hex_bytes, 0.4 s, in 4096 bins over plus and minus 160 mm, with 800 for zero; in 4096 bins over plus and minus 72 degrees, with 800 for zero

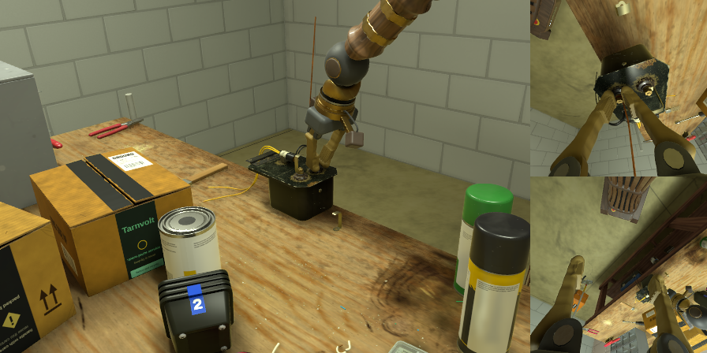R 368 89 1034, 0 100 0, -37 0 -93, 100. L 81 367 852, -20 94 29, -81 1 -59, 10. Camera 468, -3 42 91, 100 6 0

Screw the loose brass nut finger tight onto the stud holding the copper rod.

80080080080080080000080080F80284C7F78CBEC9
